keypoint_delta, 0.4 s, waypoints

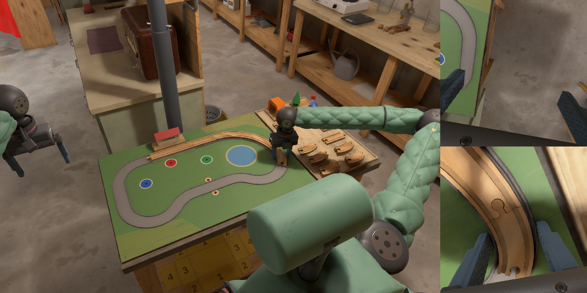R 252 938 947, 0 100 -1, 99 0 17, 54. L -505 603 582, 0 100 0, -91 0 -42, 110. Base. Camera 965, -1 68 73, 100 2 0

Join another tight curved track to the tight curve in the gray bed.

R503477500500500500501500498 L500500500501499500501499500 B500500500
